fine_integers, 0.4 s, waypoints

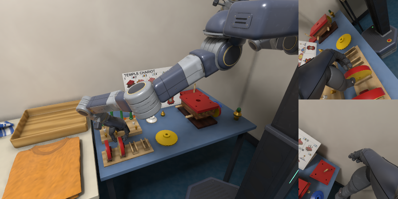R 544 -142 476, 0 0 -100, 100 0 0, 96, tips 15 -12 123, 21 106 124, 4 106 125, -13 107 122, -28 104 102. L 270 553 68, 0 0 -100, -1 100 0, 26, tips 15 -26 125, 23 -67 125, 6 -67 125, -10 -40 66, -21 -39 60. Base. Camera -338 618 625, 82 -30 -49, -35 -94 -2
54428,-14166,47607,-22208,-22217,50,9600,1494,-1204,12306,2112,10564,12424,394,10632,12533,-1255,10667,12163,-2815,10435,10223,26952,55250,6788,186,-31376,-33,2611,1486,-2625,12451,2336,-6749,12539,647,-6723,12537,-1008,-4031,6589,-2141,-3929,5980,0,0,0

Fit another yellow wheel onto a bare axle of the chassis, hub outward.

54399,-14184,47622,-22203,-22209,29,9600,1492,-1200,12307,2112,10562,12425,393,10631,12533,-1256,10666,12164,-2816,10434,10224,26958,55240,5991,179,-31391,-69,2447,1492,-2861,12454,2335,-6496,12540,646,-6471,12538,-1013,-4039,6505,-2118,-3931,5992,-6,2,0
